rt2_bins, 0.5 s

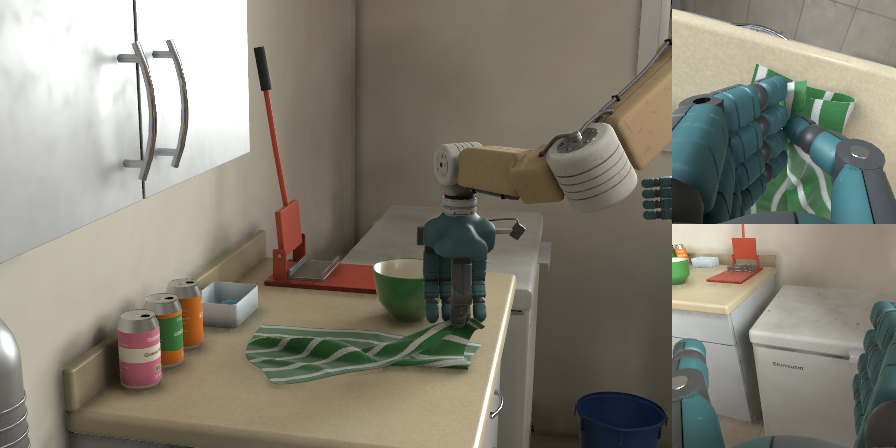R 596 -353 1036, 52 84 -13, 85 -53 -2, 156, tips 0 -96 181, 43 93 184, 14 93 184, -14 93 184, -43 93 184. L 317 519 994, 0 -1 -100, -86 51 0, 0, tips 0 14 181, 43 -7 184, 14 -7 184, -14 -7 184, -43 -7 184. Camera -901 1495 1521, 84 -50 -23, -51 -86 0

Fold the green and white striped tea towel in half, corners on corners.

0 127 128 129 128 128 128 0 128 128 128 128 128 128 128 128 128 128 128 128 128 128 128 99 157 146 128 128 128 255 128 128 128 128 128 128 128 128 128 128 128 128 128 128 128
